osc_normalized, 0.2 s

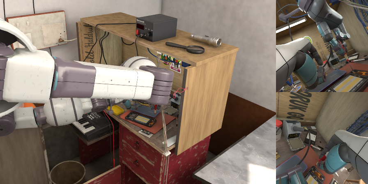R 798 2 857, 8 -4 -100, 61 -78 8, 0, tips 21 44 153, 25 70 155, 9 56 79. L 793 99 830, 71 -25 -65, -66 5 -75, 0, tips 24 -45 133, 27 -72 135, 9 -54 93. Base. Camera -74 -853 1592, 58 66 -47, 76 -65 3

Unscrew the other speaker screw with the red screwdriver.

[0.000, -0.001, -0.002, 0.000, -0.002, 0.027, 1.00, 0.000, 0.000, 0.000, 0.000, 0.000, 0.000, 0.000, 0.000, 0.000, 0.004, 0.001, 0.000, 0.000, 0.000, 0.000, 1.00, 0.000, 0.000, 0.000, 0.000, 0.000, 0.000, 0.000, 0.000, 0.000, 0.000, 0.000, 0.000]
